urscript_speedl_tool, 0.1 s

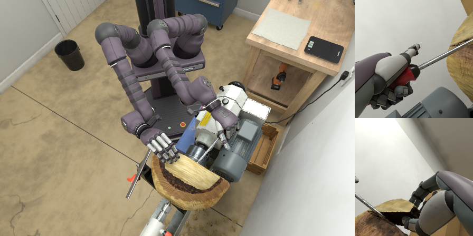R -34 788 272, 65 26 -71, 21 -96 -17, 23, tips 16 21 140, 19 61 140, 4 59 141, -12 53 136, -27 56 120. L 175 867 351, 26 82 -50, -56 55 62, 0, tips 71 -110 88, 21 -23 66, 5 -26 55, -11 -25 51, -26 -27 64. Camera 2053, -3 88 48, 100 3 0

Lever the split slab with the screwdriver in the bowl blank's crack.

speedl(in_tool([-0.003, 0.025, -0.006, 0.12, 0.01, -0.01]), a=5) # right
rq_move(236) # right
set_thumb([0.000, 0.000, 0.000]) # right
set_index([0.000, 0.000, 0.000]) # right
set_middle([0.000, 0.000, 0.000]) # right
set_ring([0.000, 0.000, 0.000]) # right
set_little([0.000, 0.000, 0.000]) # right
speedl(in_tool([0.000, 0.000, 0.000, 0.00, 0.00, 0.00]), a=5) # left
rq_move(255) # left
set_thumb([0.000, 0.000, 0.000]) # left
set_index([0.000, 0.000, 0.000]) # left
set_middle([0.000, 0.000, 0.000]) # left
set_ring([0.000, 0.000, 0.000]) # left
set_little([0.000, 0.000, 0.000]) # left
